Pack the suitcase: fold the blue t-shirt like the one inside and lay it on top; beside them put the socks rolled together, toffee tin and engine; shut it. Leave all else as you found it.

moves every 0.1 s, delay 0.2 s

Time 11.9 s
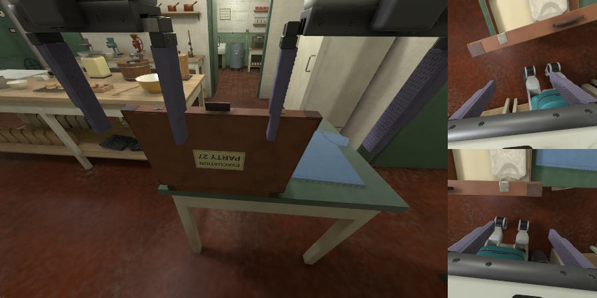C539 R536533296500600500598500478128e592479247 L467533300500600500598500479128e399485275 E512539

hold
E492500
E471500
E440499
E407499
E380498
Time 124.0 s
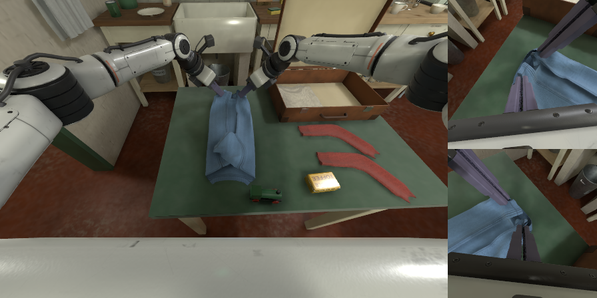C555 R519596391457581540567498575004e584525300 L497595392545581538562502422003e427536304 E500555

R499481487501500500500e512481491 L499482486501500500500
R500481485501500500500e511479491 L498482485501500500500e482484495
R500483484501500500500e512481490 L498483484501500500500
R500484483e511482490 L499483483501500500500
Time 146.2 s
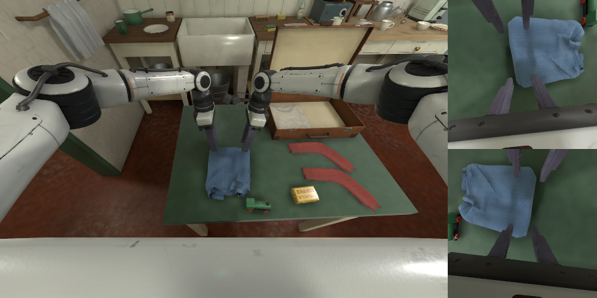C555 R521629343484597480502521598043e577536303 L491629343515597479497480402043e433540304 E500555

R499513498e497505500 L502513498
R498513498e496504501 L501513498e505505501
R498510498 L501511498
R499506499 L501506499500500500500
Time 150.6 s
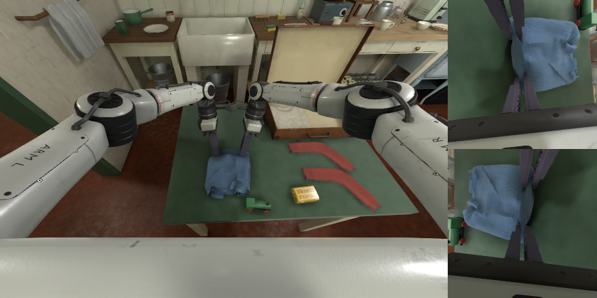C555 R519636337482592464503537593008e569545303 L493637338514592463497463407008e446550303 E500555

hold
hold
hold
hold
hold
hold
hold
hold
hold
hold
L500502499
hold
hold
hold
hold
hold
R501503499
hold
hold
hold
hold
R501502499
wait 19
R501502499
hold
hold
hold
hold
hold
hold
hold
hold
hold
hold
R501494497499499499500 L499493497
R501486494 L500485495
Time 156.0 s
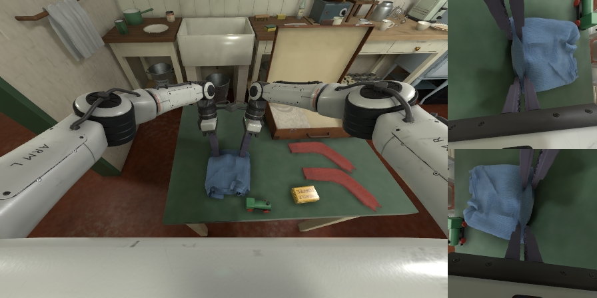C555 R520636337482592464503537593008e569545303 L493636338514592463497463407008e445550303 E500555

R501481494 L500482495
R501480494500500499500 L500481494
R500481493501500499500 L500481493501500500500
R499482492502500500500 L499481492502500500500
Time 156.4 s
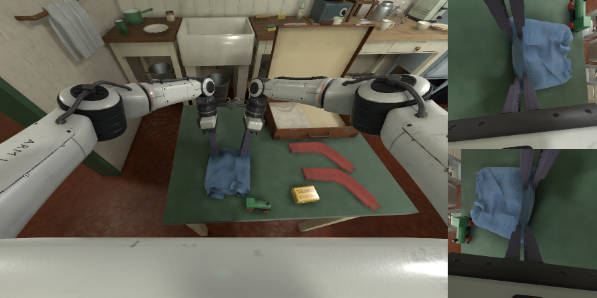C555 R520629335484592464503537593008e573540303 L493629335514592463497463407008e439545304 E500555

R500481490503500500500e516479498 L499481490503500499500
R500481490503500500500 L500481489503500499500e481480500
R499481489503500500500 L499481489504500500500
R499480489504500500500 L499481489504500500500
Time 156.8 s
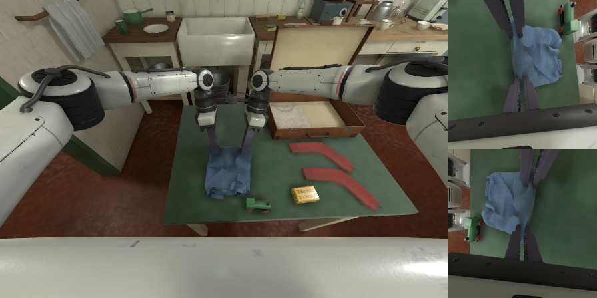C555 R520622331484593468503533594008e580532302 L493622332515593467497467406008e430537304 E500555

R500479490504500500500 L499480489504500500500
R499479490504500500500 L500479490504500500500
R499479489505500500500e512479493 L500478490504500500500
R500478490505500500500 L500478490505500500500
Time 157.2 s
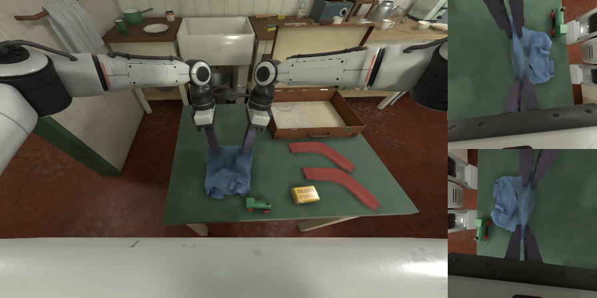C555 R519611326484595475503526596008e586524300 L492612327515596474497475403008e422529303 E500555

R500477490505500500500 L499477490505500500500
R499477490505500500500 L499477490505500500500
R499477490505499500500 L499477490505500499500
R500477490505499500500e507481491 L499477490505500500500e490480493
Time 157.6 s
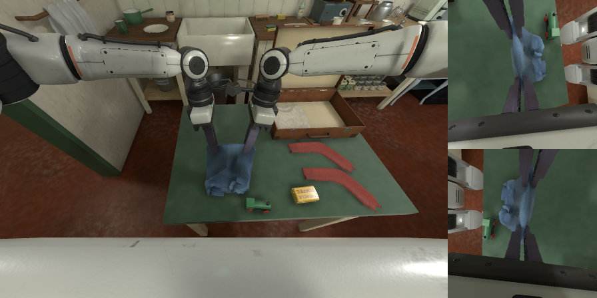C555 R519602322484597483503518598008e591515296 L492602322515597482497483402008e417521300 E500555

R500477491506500499500 L500477491506500500500e493480493
R500477493506500499500 L500477493506500500500e494482493
R499476498506500500500 L500477498506500500500e495484493
R499476503506500500500 L500476502506500500500e497485494
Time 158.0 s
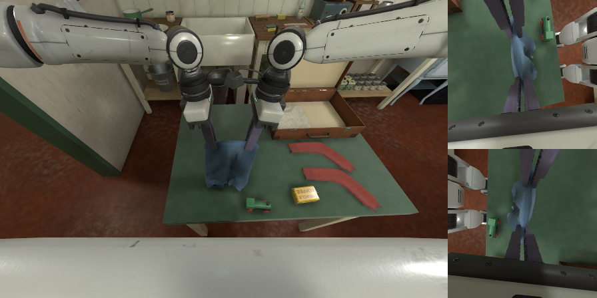C555 R519591318485599492502508600008e595507292 L492592318515598492498492400008e413513297 E500555

R500476504506500500500 L500476504505500500500e496486494
R500477504506500500500 L499476505506500500500
R500478505506500500500 L500478505506501500500
R500479508506500500500 L500479507506501500500
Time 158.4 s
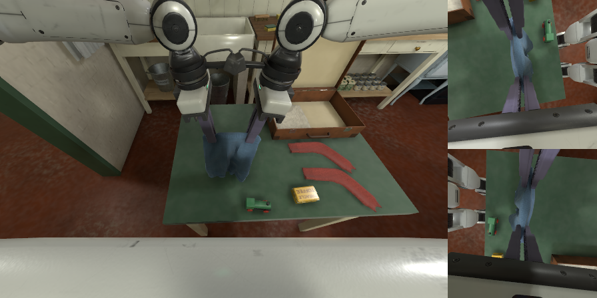C555 R519582319485599500503500600008e596501288 L492583319515599499498500400008e411506294 E500555

R500481511506500500500 L500481511506500500500
R500483513506500499500 L500482513506500500500
R500483514506500499500 L500483514506500500500
R500483514506500500500 L500484513507500500500
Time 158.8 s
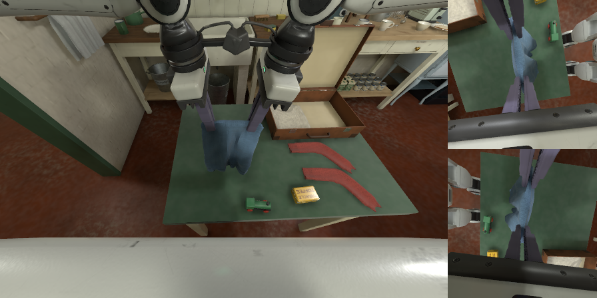C555 R519573323485598509503491600008e597497286 L492573323516598509497509400008e411503293 E500555

R500484513506500500500e499491495 L501484513507500500500e501490495
R500485512506500500500e498491495 L501485512506500499500e501490495
R500491508504500500500 L500491507
L499497503
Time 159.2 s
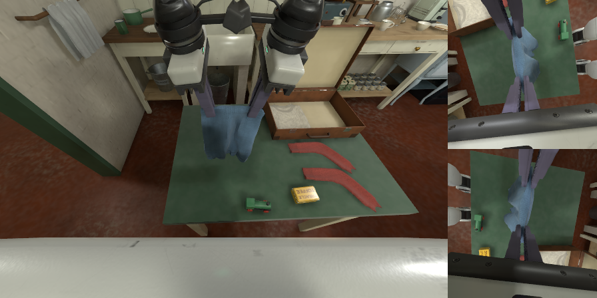C555 R519565329486597519503481598008e596494284 L492565330516597519497520402008e411499291 E500555

hold
R500500500
hold
hold
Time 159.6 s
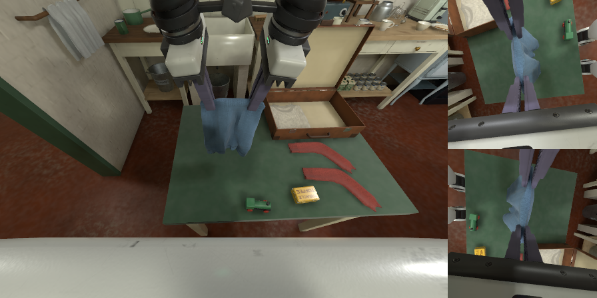C555 R519564330486597520503480598008e596494284 L492564330516597519497520402008e411498290 E500555

hold
hold
hold
hold
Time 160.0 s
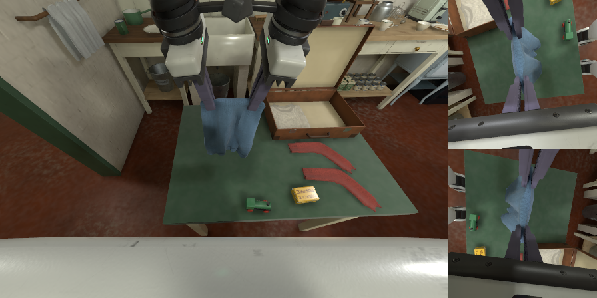C555 R519564330486597520503480598008e596494284 L492565330516597519497520402008e411498290 E500555

hold
hold
hold
hold
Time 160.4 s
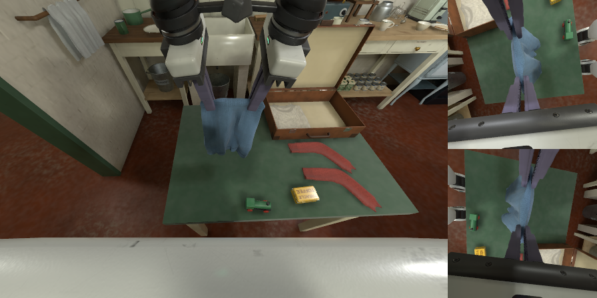C555 R519564330486597520503480598008e596494284 L492565330516597519497520402008e411498290 E500555

hold
hold
hold
hold
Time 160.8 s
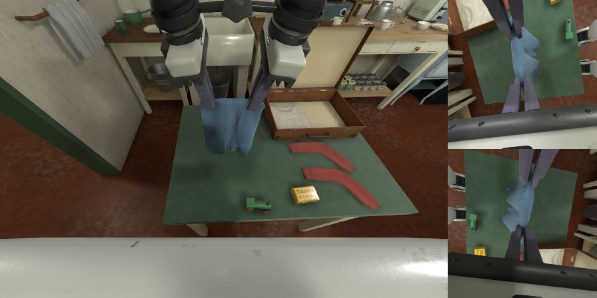C555 R519564330486597520503480598008e596494284 L492565330516597519497520402008e411498290 E500555

hold
hold
B500500502
B499500507
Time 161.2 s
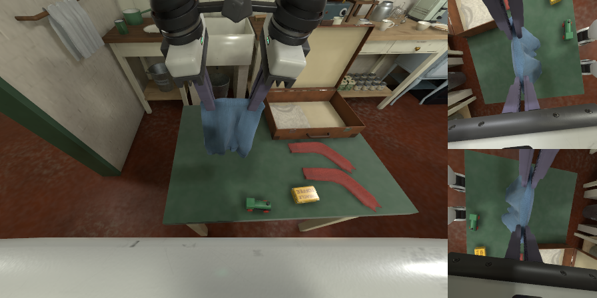C555 R519564330486597520503480598008e596494284 L492565330516597519497520402008e411498290 E500555

B497500516
B495500525
R499499499 B493500533
B492500541
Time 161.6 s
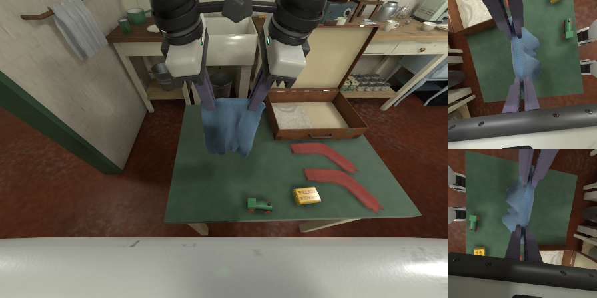C555 R519564330485597520503480598008e595494284 L492565330516597519497520402008e410498289 E500555

R499500500 B491499549
L499500500 B489499556
R499500500 L499500500501499500500 B488499562
R499499499501499500500 B487500567
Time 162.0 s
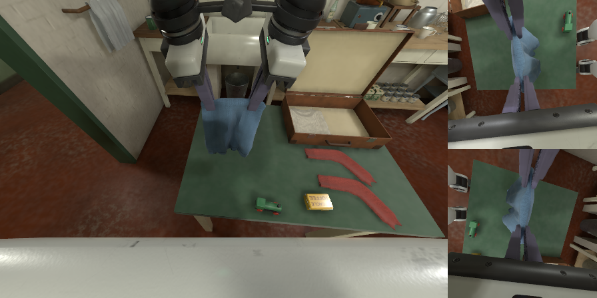C555 R518564330486597520503480598008e596494284 L492565330516597519497520402008e410498290 E500555

B487499571
R500500500 B486499575
B485499578
B485499580
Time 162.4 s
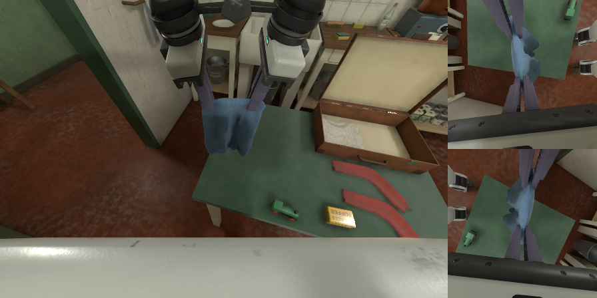C555 R518564330485597521502479598008e594494286 L492565330516597520498521402008e408498287 E500555

L499499499 B485499580
R500500500 B485499580
B485499579
B485499577
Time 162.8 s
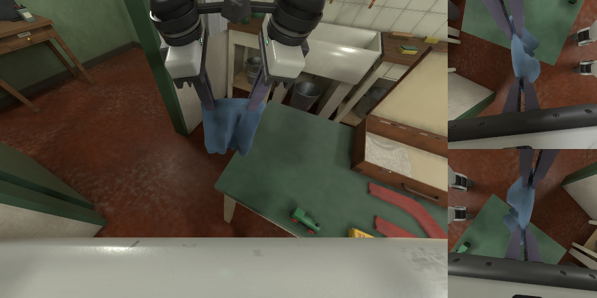C555 R518564330486597521502479598008e593494286 L492565330516597520498521402008e408498286 E500555

B486499573
B487499569
B488499564
B489499558
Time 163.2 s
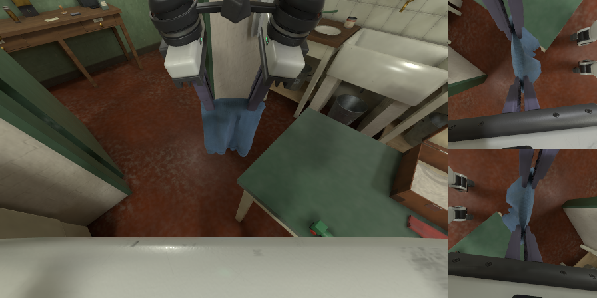C555 R518564330486597521502479598008e596494284 L492564330517596520498521402008e410498290 E500555

B490500552
R501500500 L501500500499500501500 B491500545
R501500500 B493500537
B495500528
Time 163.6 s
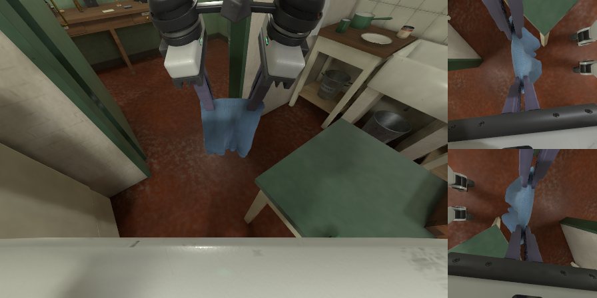C555 R518564330486597521502479598008e596494284 L492564330516597520497521402008e411498290 E500555

B496500520
R501500500 L501501500 B498500512
L502500500 B497500504
R501500500499500500500 B490500500
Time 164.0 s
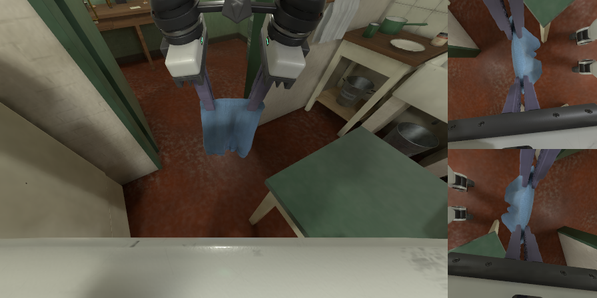C555 R518564330486597521502479598008e596494284 L492564330516597520497520402008e411498290 E500555

B479500499
B466500499
R499498497501500500500 B455500500
B446500500
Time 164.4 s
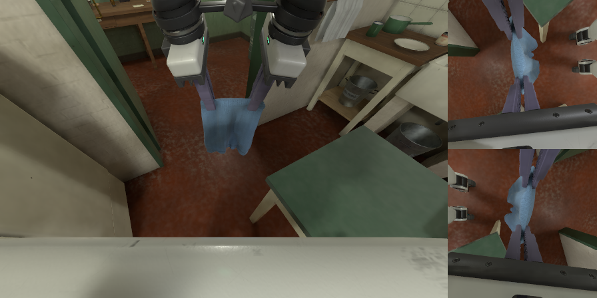C555 R519565330485597520502481598008e596494281 L492565330516597519497520402008e411498288 E500555

B441500500
B438500500
B438500500
B440500500
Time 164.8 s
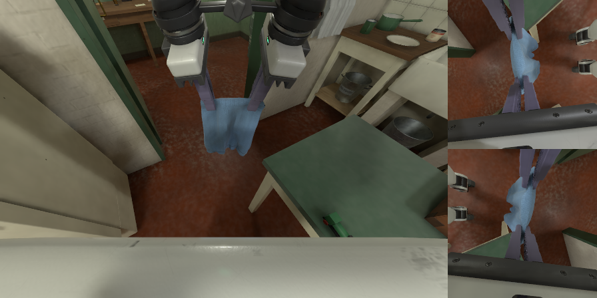C555 R518564330486597520502480598008e596494280 L492565330516597519497520402008e411498287 E500555

B446500499
B454500499
B464500500
B475500500
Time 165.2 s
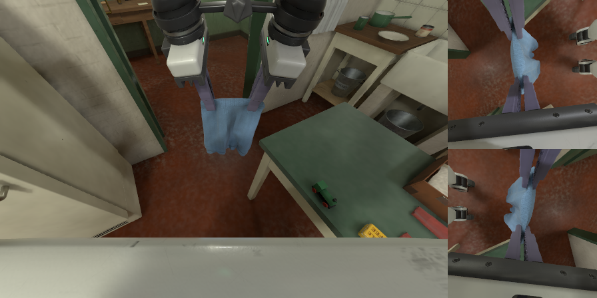C555 R518564330485597521502479598008e596494284 L492564330516597520497520402008e411498291 E500555

R500501502 B487500500
B497500498
B500500491
B498500482
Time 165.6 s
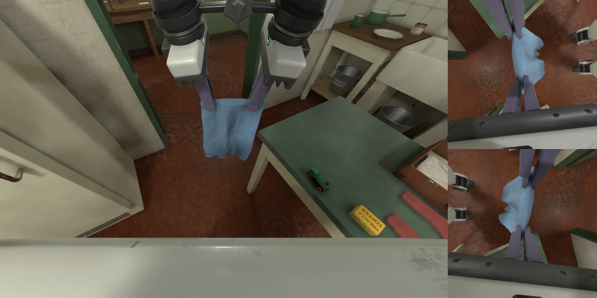C555 R519564330486597521502479598008e596494284 L492564330516597520497520402008e411498291 E500555

B494500472
R501499498 B492500464
B491500456
R501500500 B490500449
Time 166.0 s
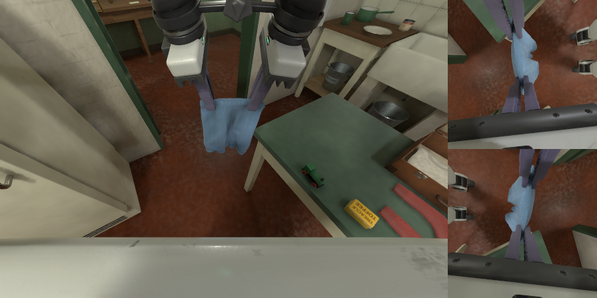C555 R519564330486597520502480598008e597494282 L492564330516597519497520402008e413498292 E500555

L501500500 B488501442
B487501436
B486501430
R501500500 B486501426
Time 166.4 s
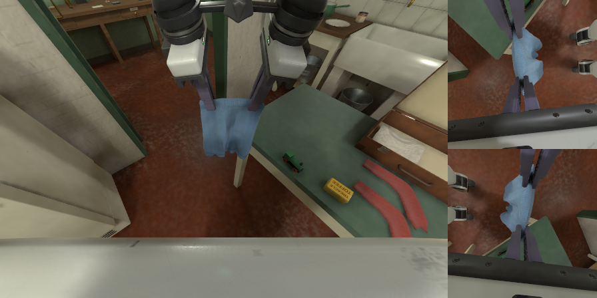C555 R519564330485597520502480598008e596494284 L492565330516597519497520402008e412498291 E500555

B486501423
L500500500501501499500 B485501422
B484501421
B485501420
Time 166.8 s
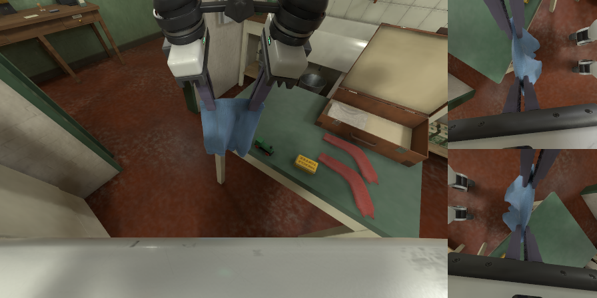C555 R519564330485597520502480598008e599494280 L492565330516597520497520402008e413498292 E500555

R500499500500501500500 B485501421
B485501423
B486501426
B487501430
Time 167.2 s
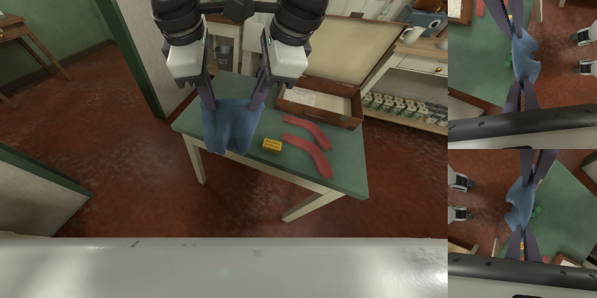C555 R519564330485597520503480598008e598494280 L492565330516597520497521402008e413498292 E500555

B488501435
B488501441
R499500500 B490500448
B491500455
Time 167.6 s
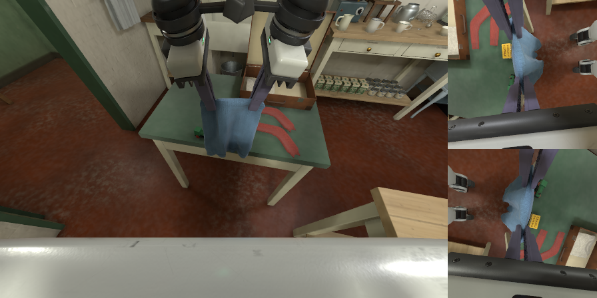C555 R519564330485597520503480598008e598494281 L492565330516597520497521402008e412498292 E500555

B493500463
L499500500 B495500471
R499500500 B496500480
B498500489
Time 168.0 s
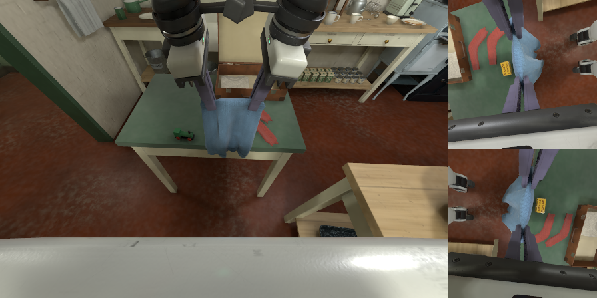C555 R519564330485597521503480598007e596494284 L492565330516597520497521402008e411498291 E500555

R499500500 L499500500
hold
hold
hold
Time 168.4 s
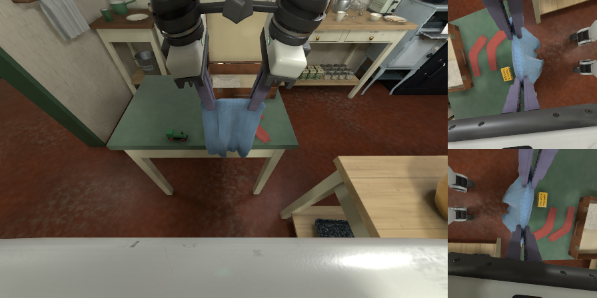C555 R519564330485597521503480598007e596494284 L492565330516597520497521402008e411498290 E500555

hold
hold
hold
hold
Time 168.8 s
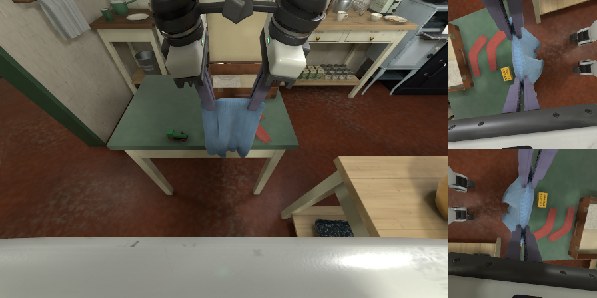C555 R519564330485597520503480598007e596494284 L492565330517597520497521402008e411498290 E500555

hold
hold
hold
hold
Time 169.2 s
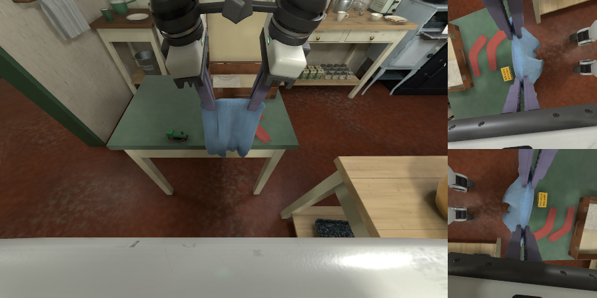C555 R519564330485597520503480598007e596494284 L492565330517597520497521402008e411498290 E500555

hold
hold
B505500500
B514500500
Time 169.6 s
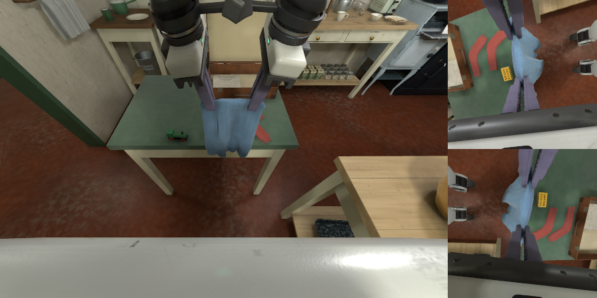C555 R519564330485597520503480598007e596494284 L492565330517597520497521402008e411498290 E500555

B524500500
B534500500
B543500500
B551500500
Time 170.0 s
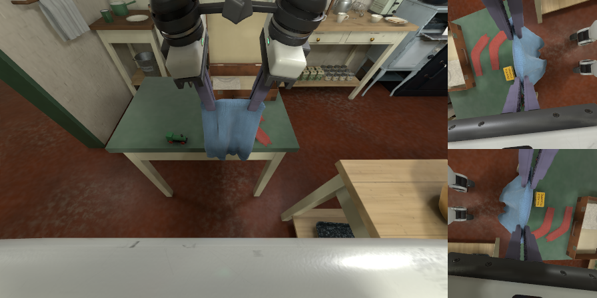C555 R519564330485597521503479598007e596494284 L492565330517596520497521402008e411498291 E500555

B557500500
B562500500
B565500500
B566500499
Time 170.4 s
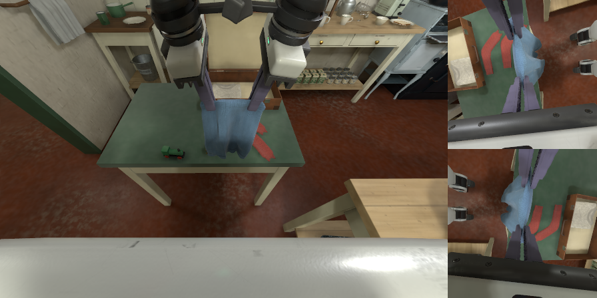C555 R519564330485597521503480598007e596494287 L492565330517597520497521402008e411498294 E500555

B565500499
B564500500
B560500500
B555500500
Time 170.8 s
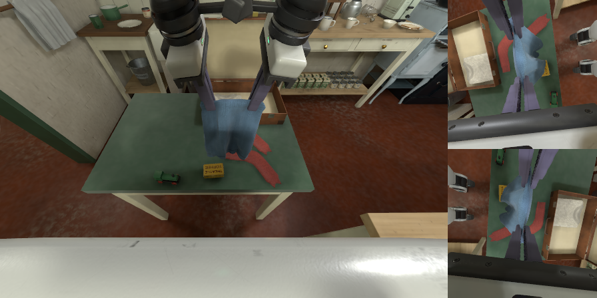C555 R519564330485597520503480598007e596494284 L492565330517597520497521402008e411498290 E500555

B549500500
B541500500
B532500500
B522500500
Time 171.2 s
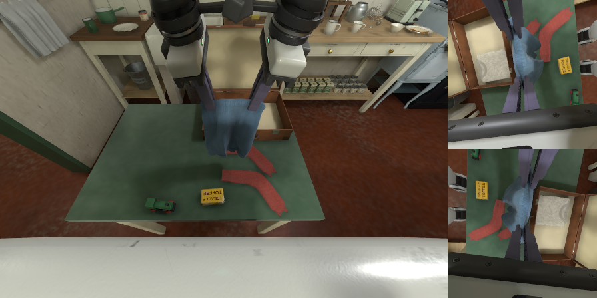C555 R519564330485597520503480598007e596494285 L492565330517597520497521402008e411498292 E500555

B512500500
hold
hold
hold
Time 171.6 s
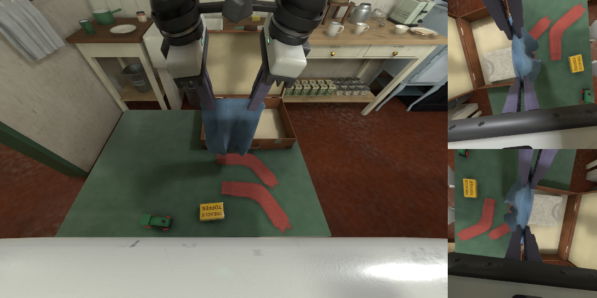C555 R519564330485597520503480598007e596494283 L492565330517597520497521402008e411498290 E500555

hold
hold
R500500500
hold
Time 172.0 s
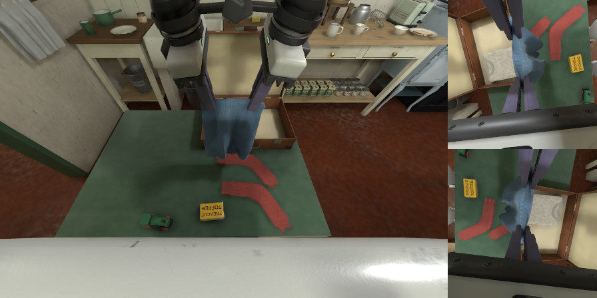C555 R519564330485597520503480598007e596494284 L492565330517597520497521402008e411498290 E500555

hold
hold
hold
hold
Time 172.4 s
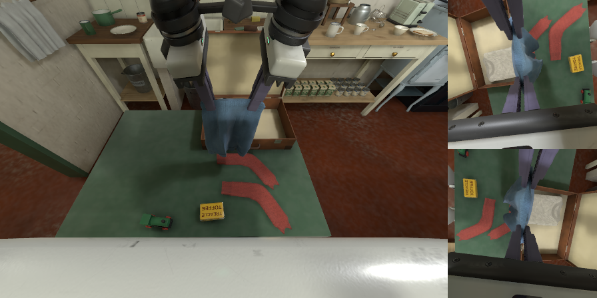C555 R519564330485597520503480598007e596494284 L492565330517597520497521402008e411498290 E500555

hold
hold
hold
hold
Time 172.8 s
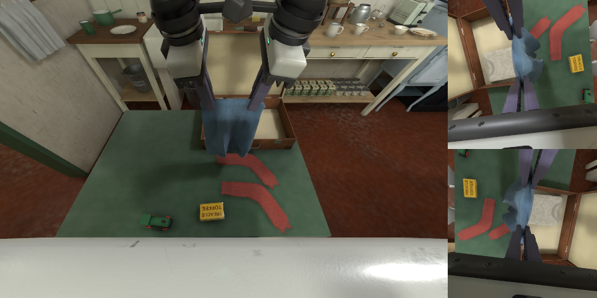C555 R519564330485597520503480598007e596494284 L492565330517597520497521402008e411498290 E500555

hold
hold
hold
hold
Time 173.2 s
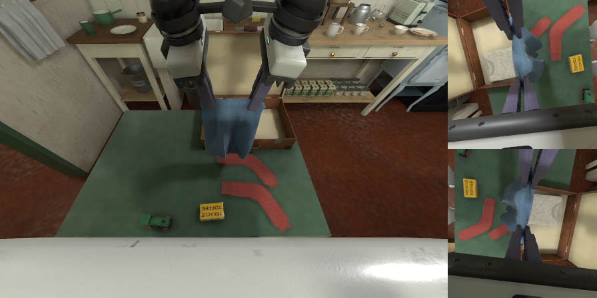C555 R519564330485597520503480598007e596494284 L492565330517597520497521402008e411498290 E500555

hold
hold
hold
hold
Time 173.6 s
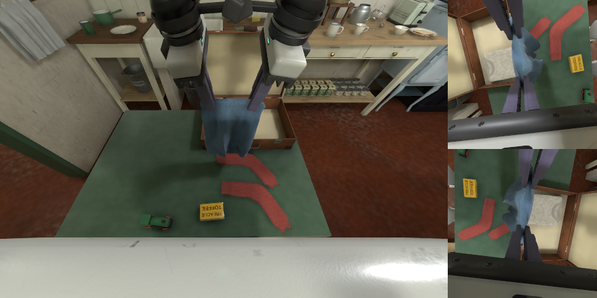C555 R519564330485597520503480598007e596494284 L492565330517597520497521402008e411498290 E500555

hold
hold
hold
R500500508503500500500 L500500507502500500500
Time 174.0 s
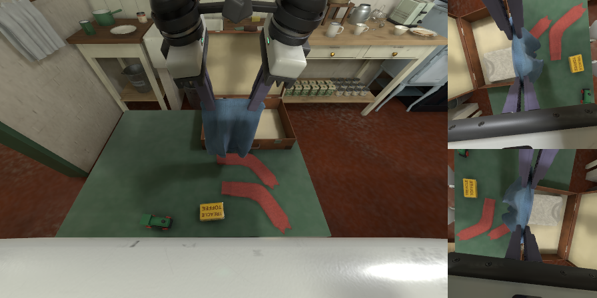C555 R519564330485597520503480598007e596494284 L492565330517597520497521402008e411498290 E500555

R500500515505500500500 L500500515505500500500
R500501518506500500500 L500500519506500500500
R500500519506500500500 L499500519506500500500
R499500519506500500500 L499500519507500500500
